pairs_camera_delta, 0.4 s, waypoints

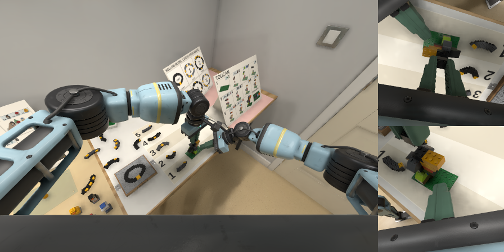R 70 104 666, -79 38 48, 5 -74 67, 0. L 24 61 603, -1 67 74, -71 52 -47, 14. Base. Head 0 48. Camera 593, 0 -67 -74

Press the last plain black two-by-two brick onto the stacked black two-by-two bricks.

R: position x=-7 y=+10 z=+12 rotation rx=+0.0 ry=-0.1 rz=-0.1 grip=+1 | L: position x=+0 y=+11 z=+12 rotation rx=+0.1 ry=+0.0 rz=+0.0 grip=-14
